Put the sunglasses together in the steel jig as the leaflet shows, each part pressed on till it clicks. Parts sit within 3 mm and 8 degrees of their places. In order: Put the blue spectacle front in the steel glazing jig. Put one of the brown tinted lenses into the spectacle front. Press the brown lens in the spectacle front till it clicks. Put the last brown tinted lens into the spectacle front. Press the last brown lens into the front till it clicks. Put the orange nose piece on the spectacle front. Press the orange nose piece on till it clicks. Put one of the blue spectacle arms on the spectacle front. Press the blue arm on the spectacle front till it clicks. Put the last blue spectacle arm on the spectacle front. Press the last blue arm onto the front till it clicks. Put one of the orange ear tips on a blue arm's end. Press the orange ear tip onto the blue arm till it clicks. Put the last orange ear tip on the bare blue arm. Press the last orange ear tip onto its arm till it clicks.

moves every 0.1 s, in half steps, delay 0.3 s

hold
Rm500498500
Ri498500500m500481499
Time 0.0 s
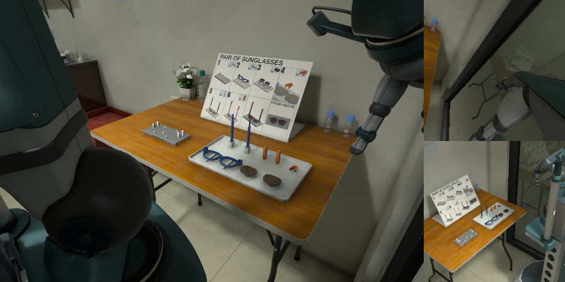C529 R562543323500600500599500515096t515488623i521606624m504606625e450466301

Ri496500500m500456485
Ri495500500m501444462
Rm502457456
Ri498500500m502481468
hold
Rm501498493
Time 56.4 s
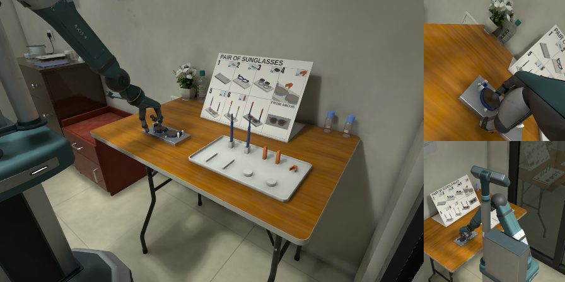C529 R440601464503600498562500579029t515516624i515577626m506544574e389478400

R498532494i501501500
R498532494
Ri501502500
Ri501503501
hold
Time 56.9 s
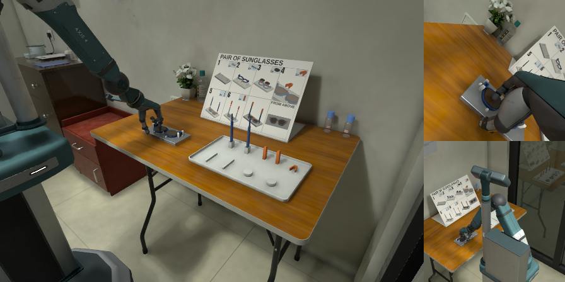C529 R440602464505600500562497579028t515516624i514575625m506544574e390479401

hold
R498518494494500506500i501503502
R498506496496500504500i501504502
R500496500498500502500
R502486502500500500500t500504500i501498501
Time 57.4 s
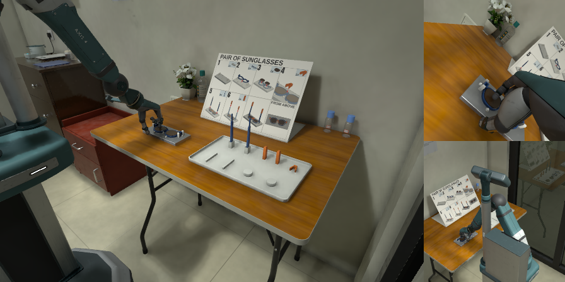C529 R440603464506600501562496579029t515516624i515576624m506544574e390479401

R506476502i500494499
R512472498498500500500t500508499i500490498m500500497
R526476499496498498500t500500499i500497499m500500501
R540482499494498496500t499500500m500500501
R540488497494498498500t500498501
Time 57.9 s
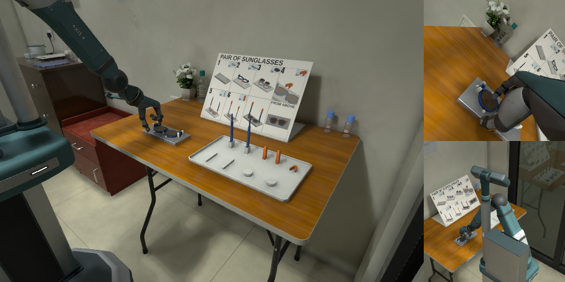C529 R441599464506600501562495578025t515519624i516574626m506544574e388477399

R532492495496500498500
R518494497498500498500i499501500
hold
hold
hold
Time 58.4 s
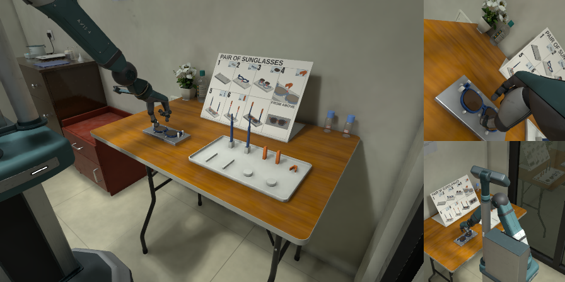C529 R450595464508600497561497579023t515520625i516573625m506544574e390477398

B502500500
B507500500
B516500500
B525500500
B533500499
B540500499
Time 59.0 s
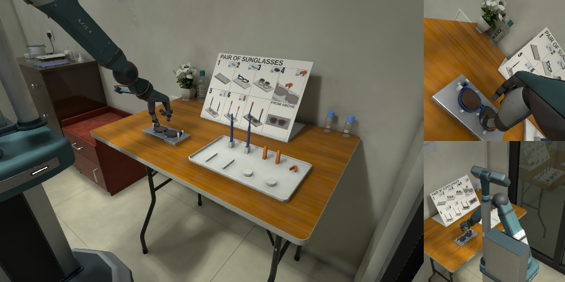C529 R452595463509600497561497579023t515520625i515573625m506544574e393477396

B547500500
B553500500
B558500499
B562500499
B566500499
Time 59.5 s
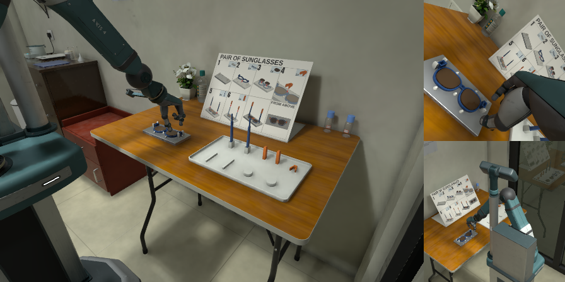C529 R466595451509600497561497579023t515520625i515573625m506544574e406477385

B569500499
B570500499
R500500500 B570500499
B570500499
B568500499
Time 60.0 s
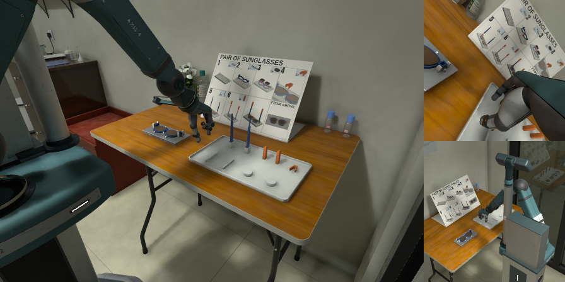C529 R497595427509600497561497579023t515520625i515573625m506544574e440477359

B565500499
B562500500
B557500500
B551500499
B545500499
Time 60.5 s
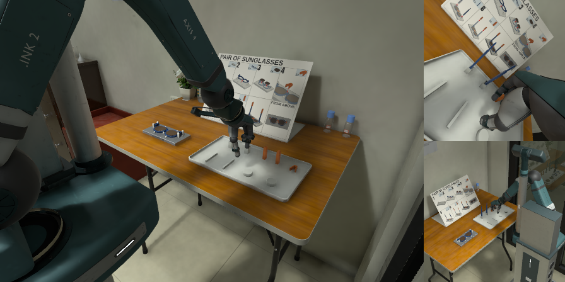C529 R523595406508600497562497579023t515520625i515573625m506544574e463477341

B538500500
B530500500
B522500500
B514500500
hold
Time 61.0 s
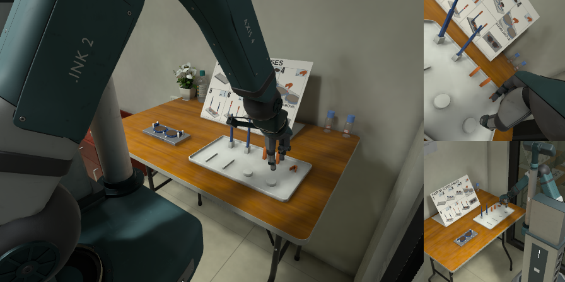C529 R545595390508600497562497579023t515520625i515573625m506544574e484477324

hold
hold
R513500522 B500500500
R529500547500498500500
R540500565500498500500
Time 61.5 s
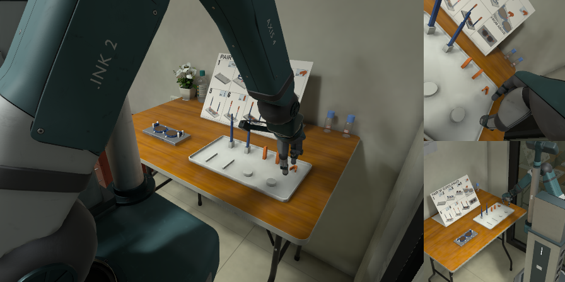C529 R550595386508600497562497579023t515520625i515573625m506544574e489477320

R544502571502498500500
R532510555
R517520531502500500500
R506514510
R502504504
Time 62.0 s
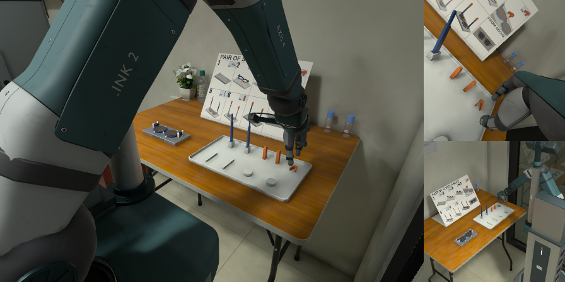C529 R558595400508600497560497580023t515520625i515574625m506544574e496485329

hold
hold
R500512496
R500526496
R500532498
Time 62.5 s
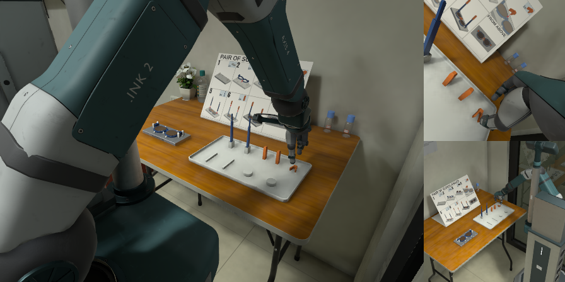C529 R560598403508600498561497579023t515520625i515574625m506544574e497487330

R500530498
R500526498
R500520500
R500510500
hold
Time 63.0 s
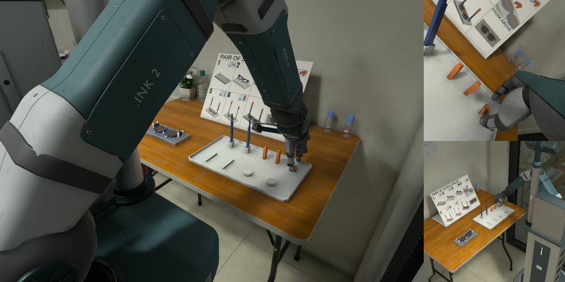C529 R560605402508600498561497579023t515520625i515574625m506544574e499490332

Rt500507499i500496500
hold
Ri500496500
Rt500504500i500496500
Rt500503500i500496500
Rt500503500i500496500
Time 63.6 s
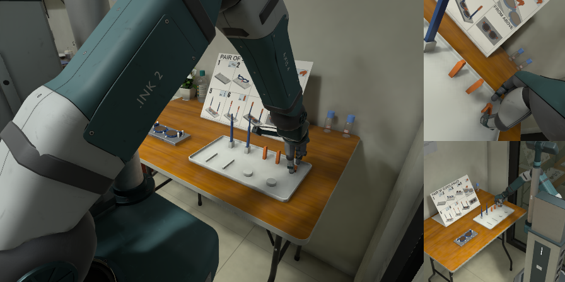C529 R560606402508600498561497579019t515524624i515571625m506544574e500491333

Rt500504500i500496500
Rt500504500i500496500
Rt500504500i500496500
Rt500505500i500496500
Ri500496500
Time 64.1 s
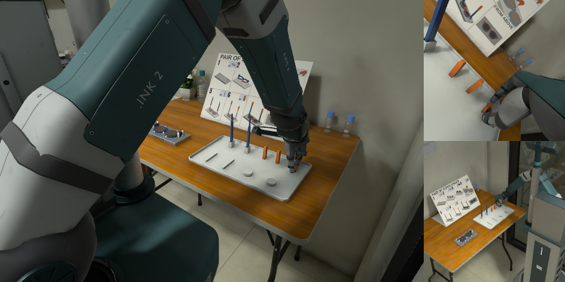C529 R560606402508600498561497579012t515528624i515565625m506544574e500491333

Rt501501500i500499500
Rt501505499i501496499m500500499
Rt501507498i501494498m500500497
hold
Rt501508498i501493498m500500497
Rm500500497
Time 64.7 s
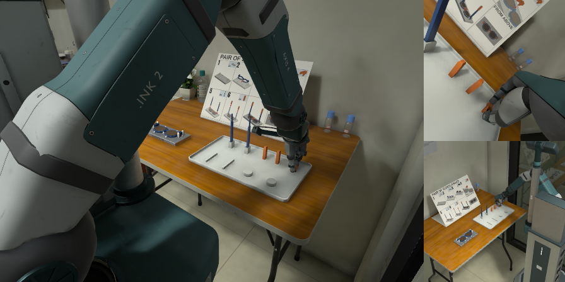C529 R560606402508600498561497579008t514530625i515562626m506544574e500491333

Rm500500497
Rm500500497
R500500500m500500497
R500488500
R500474498m500500497
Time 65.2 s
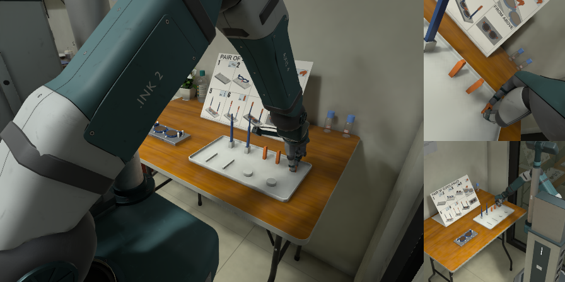C529 R560606402508600498561497579005t515532624i516559625m507544570e500491333

R494462492
R487458482
R473468461
R460480443498502500500
R462488445
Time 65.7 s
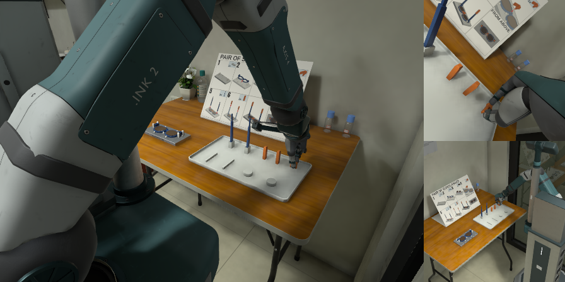C529 R559602401508600498561497579005t515532624i516560625m507544566e498488331

R471492457
R485496478
R494498492
hold
hold
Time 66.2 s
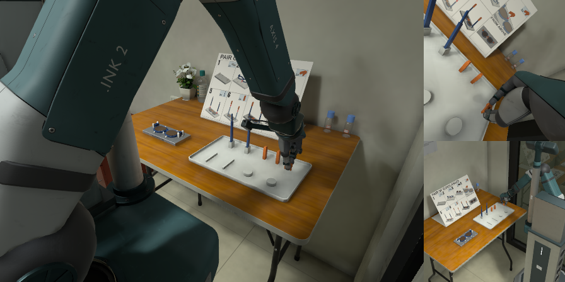C529 R551596389508600497561497579005t515532624i516560625m507544565e491479323

hold
B496500500
B489500500
R498500502 B481500500
B473500500
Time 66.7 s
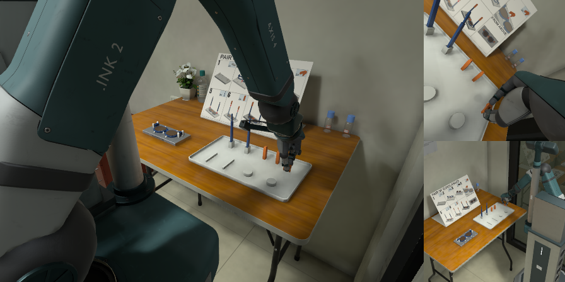C529 R550596388508600497561497579005t515532624i516560625m507544565e490479322

B466500500
B459500500
B452500500
B446500499
B441500499
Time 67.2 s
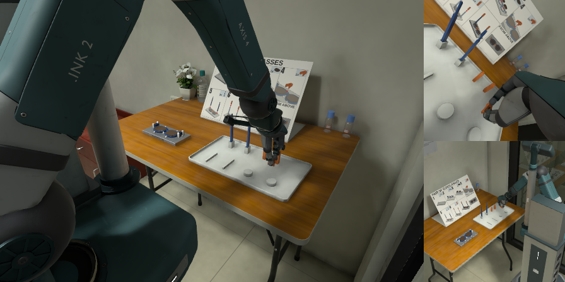C529 R540596397508600497561497579005t515532624i516560625m507544565e481479329

B438500499
B434500500
B431500500
B430500500
B429500499
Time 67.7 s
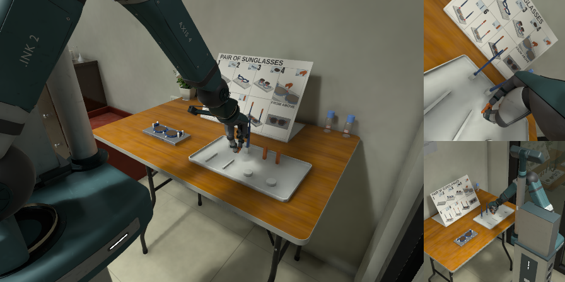C529 R515596416508600497562497579005t515532624i516560625m507544565e458479348

B429500499
B430500499
B432500500
B435500500
B439500500
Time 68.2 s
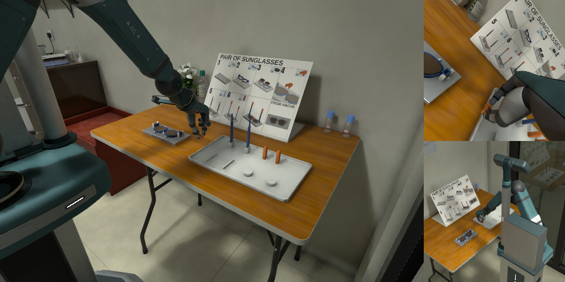C529 R485596440508600497562497579005t515532624i516560625m507544565e428479371

B444500499
B449500499
B455500500
B461500500
B468500500
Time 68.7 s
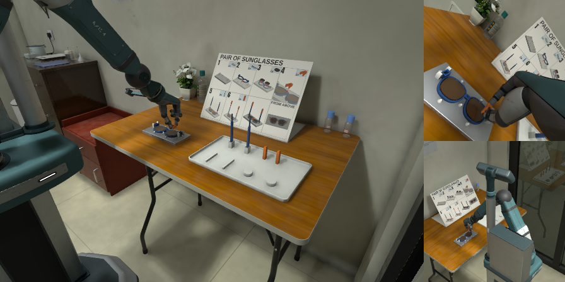C529 R457596462508600497562497579005t515532624i516560625m507544565e397479396

B476500500
B484500500
B492500500
hold
hold
